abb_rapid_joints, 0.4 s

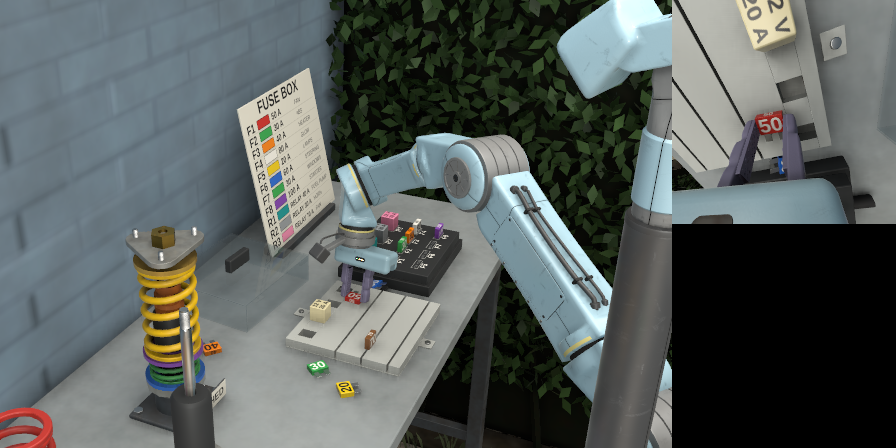R joints -4 54 5 66 -15 78 35, 682 106 33, -13 17 -98, 80 59 0, 27. Torso joints 394. Base. Camera -517 670 819, 82 -37 -44, -40 -91 1
MoveAbsJ [-4.1,54.3,4.9,66.1,-14.7,77.9,35.4], vmax, fine, tool0;
g_MoveTo 27.4;
Set_torso [393.7];
Set_base [0.0,0.0,0.0];

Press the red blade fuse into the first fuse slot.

MoveAbsJ [-4.3,54.6,4.9,65.2,-14.9,78.6,35.3], vmax, fine, tool0;
g_MoveTo 42.4;
Set_base [-0.1,0.1,0.0];
